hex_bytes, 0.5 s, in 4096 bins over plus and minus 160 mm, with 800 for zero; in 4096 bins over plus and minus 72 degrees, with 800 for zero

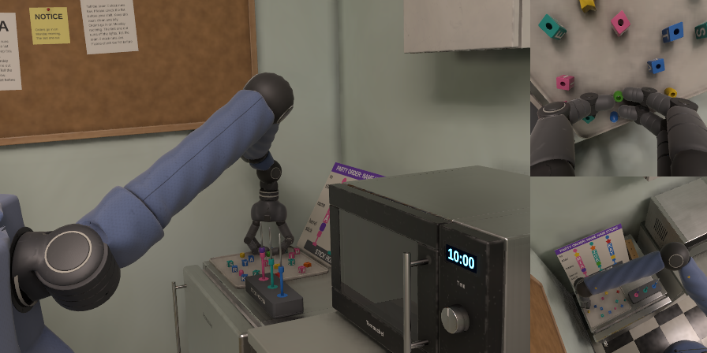R -17 590 1866, -5 100 2, -99 -5 13, 7, tips 0 -17 159, 15 15 160, -15 10 159. Base. Camera 597, -1 18 98, 100 5 0

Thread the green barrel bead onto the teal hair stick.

7FD8097B1800800800FCE80080C7FF8008008008007F4801800800800
